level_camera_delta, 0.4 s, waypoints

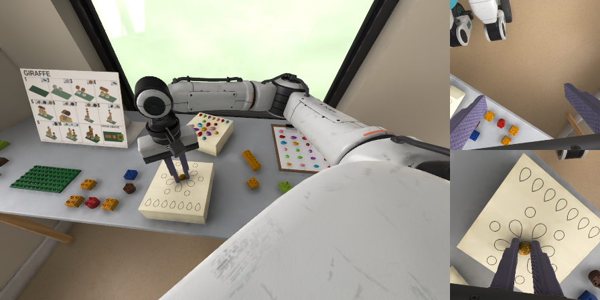R -135 392 267, 0 100 0, -91 0 -41, 20. L -397 171 -37, 0 100 0, -80 0 -61, 128. Base. Head -37 46. Camera 470, 0 72 70, 100 0 0

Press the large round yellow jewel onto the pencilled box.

R500504500500500500515 L500500500 B500500500 E501500
